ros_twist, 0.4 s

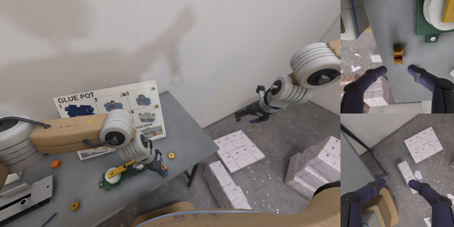R 349 -430 1017, 32 -14 -94, -41 -91 0, 39, tips 0 -28 146, 0 28 146. L 303 -49 903, 5 -32 -95, 99 17 0, 36, tips 0 27 146, 0 -26 146. Base. Head -16 47. Camera 93 -24 1448, 65 -18 -74, -27 -96 0

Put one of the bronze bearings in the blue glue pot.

right_twist: {linear: {x: 0.000, y: 0.000, z: 0.000}, angular: {x: 0.00, y: 0.00, z: 0.00}}
right_gripper: {position: 0.040}
right_thumb: {thumb_x: 0.000, thumb_y: 0.000, thumb_z: 0.000}
right_index: {index_x: 0.000, index_y: 0.000, index_z: 0.000}
left_twist: {linear: {x: 0.006, y: 0.006, z: -0.029}, angular: {x: 0.00, y: 0.00, z: 0.00}}
left_gripper: {position: 0.036}
left_thumb: {thumb_x: 0.000, thumb_y: 0.000, thumb_z: 0.000}
left_index: {index_x: 0.000, index_y: 0.000, index_z: 0.000}
cmd_vel: {linear: {x: 0.000, y: 0.000}, angular: {z: 0.000}}
head: {pan: 0.00, tilt: 0.00}
